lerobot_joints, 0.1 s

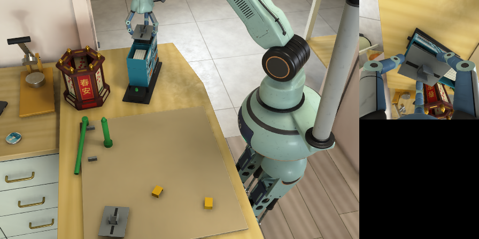R joints 48 38 75 3 64 -120, 400 -438 201, -1 0 -100, 33 94 0, 79, tips 0 -42 146, 42 25 147, -44 26 147. Torso joints 316. Base. Camera 524 940 1046, -14 -70 -70, -98 19 1
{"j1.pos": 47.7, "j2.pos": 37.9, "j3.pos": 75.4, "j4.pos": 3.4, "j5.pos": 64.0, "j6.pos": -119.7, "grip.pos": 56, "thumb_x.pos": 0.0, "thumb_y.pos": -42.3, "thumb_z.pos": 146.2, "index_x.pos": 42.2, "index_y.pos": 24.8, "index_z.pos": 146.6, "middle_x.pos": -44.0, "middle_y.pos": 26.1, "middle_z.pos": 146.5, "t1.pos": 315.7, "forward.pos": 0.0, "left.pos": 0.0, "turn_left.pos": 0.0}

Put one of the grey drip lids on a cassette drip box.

{"j1.pos": 48.2, "j2.pos": 38.3, "j3.pos": 75.5, "j4.pos": 4.1, "j5.pos": 64.0, "j6.pos": -119.9, "grip.pos": 45, "thumb_x.pos": 0.0, "thumb_y.pos": -38.2, "thumb_z.pos": 145.7, "index_x.pos": 20.4, "index_y.pos": 20.3, "index_z.pos": 142.6, "middle_x.pos": -21.0, "middle_y.pos": 20.9, "middle_z.pos": 143.4, "t1.pos": 315.7, "forward.pos": 0.0, "left.pos": -0.1, "turn_left.pos": 0.0}
